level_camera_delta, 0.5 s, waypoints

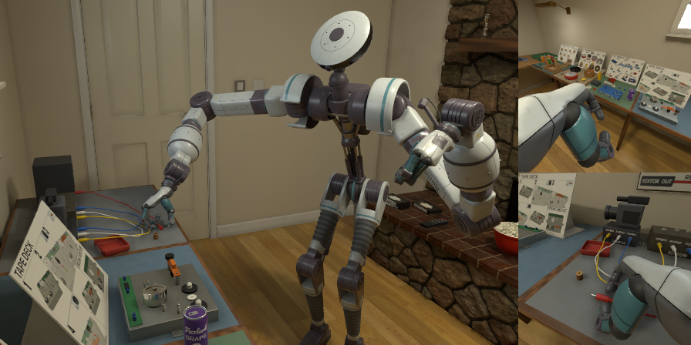R -375 668 1501, 22 89 -39, -88 1 -48, 13, tips 25 35 132, 26 82 135, 9 55 93. L 369 326 1062, -54 82 20, 34 0 94, 13, tips 24 -34 133, 26 -82 135, 9 -54 93. Base. Camera 1446, 0 28 96, 100 -1 0

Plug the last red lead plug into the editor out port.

R500502500500500500494t500504501i501495501 L500501500t500500500i500500500m500500500 B500500500
